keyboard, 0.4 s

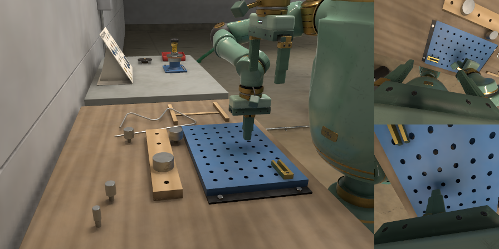R 181 385 849, 0 100 -1, -99 0 -15, 0. L 176 155 688, 0 100 0, -26 0 96, 110. Base. Camera 436, 0 38 92, 100 0 0

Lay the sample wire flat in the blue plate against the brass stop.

R> a50 r4 w37 e13 j1 z40
